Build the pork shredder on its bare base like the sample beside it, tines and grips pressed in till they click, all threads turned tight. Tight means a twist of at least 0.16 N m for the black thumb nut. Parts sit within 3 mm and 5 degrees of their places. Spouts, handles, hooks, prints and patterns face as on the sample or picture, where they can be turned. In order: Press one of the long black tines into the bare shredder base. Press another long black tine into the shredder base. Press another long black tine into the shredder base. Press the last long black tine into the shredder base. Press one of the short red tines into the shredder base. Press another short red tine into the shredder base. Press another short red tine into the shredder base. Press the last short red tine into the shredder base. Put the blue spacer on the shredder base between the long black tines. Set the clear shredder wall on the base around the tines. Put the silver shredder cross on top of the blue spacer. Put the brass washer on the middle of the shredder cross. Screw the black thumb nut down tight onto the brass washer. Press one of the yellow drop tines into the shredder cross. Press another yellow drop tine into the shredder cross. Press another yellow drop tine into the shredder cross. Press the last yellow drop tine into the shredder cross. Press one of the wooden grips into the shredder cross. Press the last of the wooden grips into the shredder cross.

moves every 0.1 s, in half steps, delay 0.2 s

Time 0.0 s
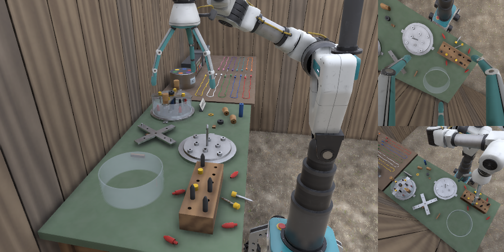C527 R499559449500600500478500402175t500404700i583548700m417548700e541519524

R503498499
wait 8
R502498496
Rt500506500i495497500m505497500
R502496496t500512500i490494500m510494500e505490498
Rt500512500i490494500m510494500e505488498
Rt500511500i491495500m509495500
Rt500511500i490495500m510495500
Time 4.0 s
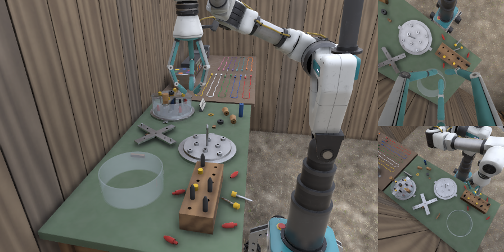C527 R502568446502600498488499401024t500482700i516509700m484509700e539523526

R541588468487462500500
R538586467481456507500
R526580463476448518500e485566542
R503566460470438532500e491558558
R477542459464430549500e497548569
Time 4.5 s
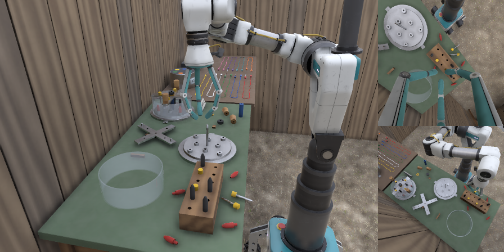C527 R510586440503600491514490402024t500482700i516509700m484509700e534537532

R454510461463424565500e503534579
R437474464466422577500e510514582
R433442469472420588500e516500580
R438416473478418600500e521490583
R449396481486416610500e527482585
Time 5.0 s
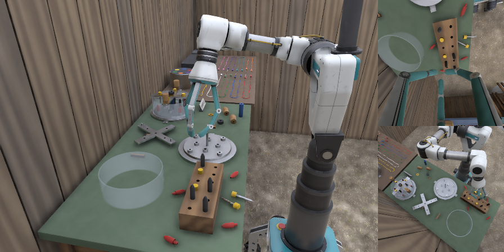C527 R502593430479590463567486427024t500482700i516509700m484509700e534546546

R468376487494414618500e532480588
R489360495500414628500e539474591
R514350504506416635500
R536350512508424638500e550472592
R554354516507432631500e552472584
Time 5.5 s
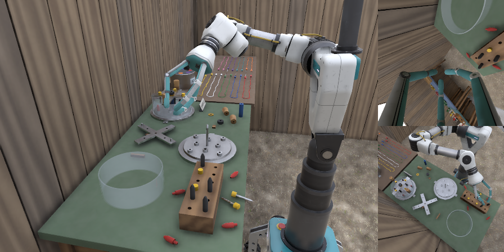C527 R490568424452554431584550480024t500482700i516509700m484509700e540541564

R568368514505440617500e548472567
R578386503501446598500e535484547
R582412490499448572500e522488528
R587446470500446547500e505494503
R593482453508444521500e488496479
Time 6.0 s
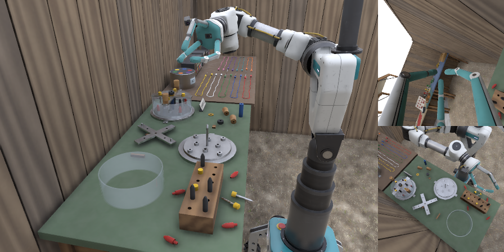C527 R501534426460514409509599511024t500482700i516509700m484509700e550533580

R592524444519444502500e476496458
R587566446534448489500e467502447
R578596457546454482500e465502437
R562618471556464480500e465506433
R543630489565474479500e468504432
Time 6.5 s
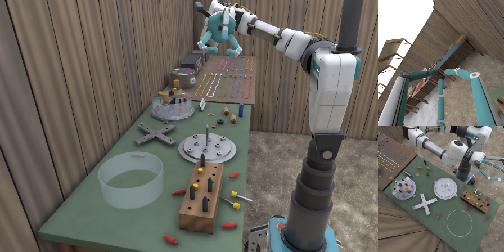C527 R525535416501521402487597520024t500482700i516509700m484509700e547531571

R524636505570484482500e470504431
R504634520574494484500e475500435
R488628534574504488500e480496438
R473618543574514493500e482498439
R463604551571520495500e485498442
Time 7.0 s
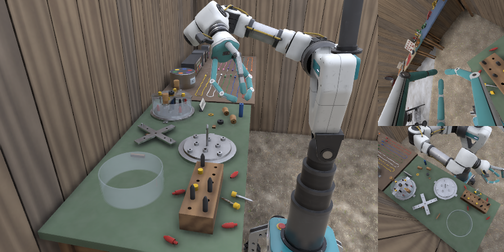C527 R533563416520558421494581558024t500482700i516509700m484509700e541531559

R457590555567526498500e488496441
R453576558564528501500e490498447
R451562557559530505500e491500449
R452548555554532507500e492500455
R456538552547532509500e493500457
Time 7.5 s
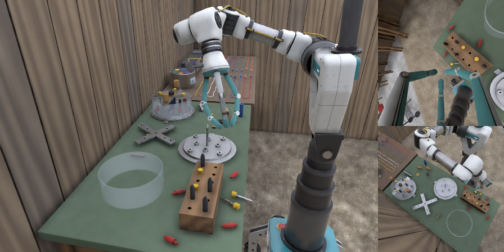C527 R525589430515589457509542590024t500482700i516509700m484509700e538531547

R461528546540530508500e495500463
R465520541534526507500e495502467
R473514534530522507500e497504474
R478508527523518506500e499500479
R484504519517514506500e500500487
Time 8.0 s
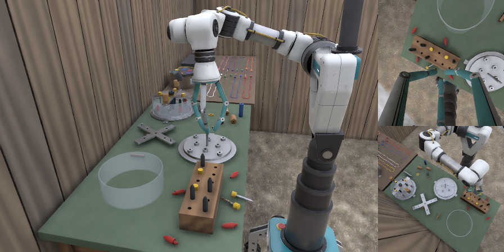C527 R514598444505599487529511595024t500482700i516509700m484509700e536531538

R490500513511510505500e499500488
hold
hold
hold
R502512496
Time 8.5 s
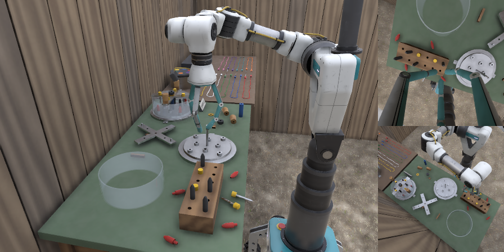C527 R510599450500600499539500592024t500482700i516509700m484509700e536531535

R502528496
R502552496
R501570498502500501500
R501582498
R502580496
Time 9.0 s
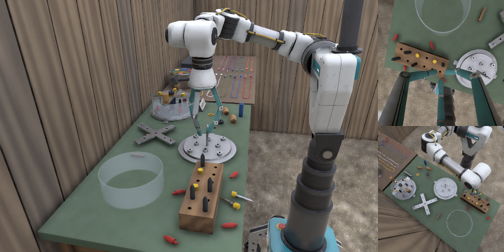C527 R510603450500600500539500592024t500482700i516509700m484509700e535533535

R502566496
R502546496
R501524498
hold
hold
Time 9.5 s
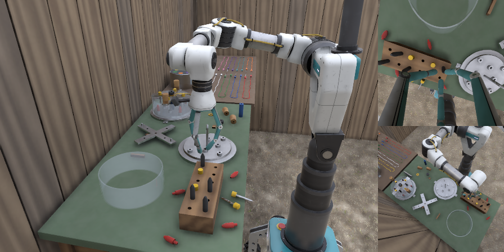C527 R510619450500600500539500592024t500482700i516509700m484509700e533541535

hold
R504508506
R506518511
R505532513
R504540506
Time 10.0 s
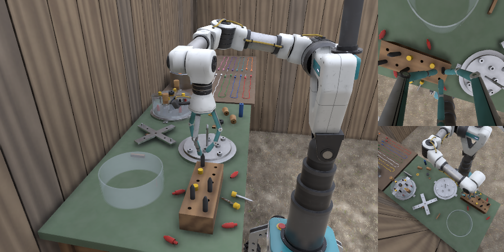C527 R510621450500600500539500592024t500482700i516509700m484509700e533542535

R504542502
R503536499
R503528499
R501520498
R501512498
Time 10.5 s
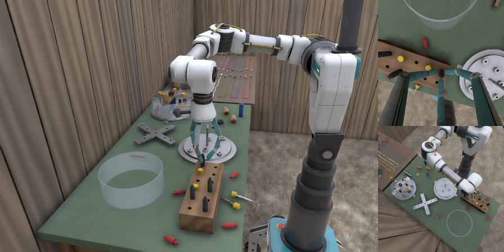C527 R511630452500600500539500592024t500482700i516509700m484509700e532546537

hold
hold
Rt500504500i498498500m503498500
Rt500506500i496497500m505497500
Rt500506500i496497500m505497500
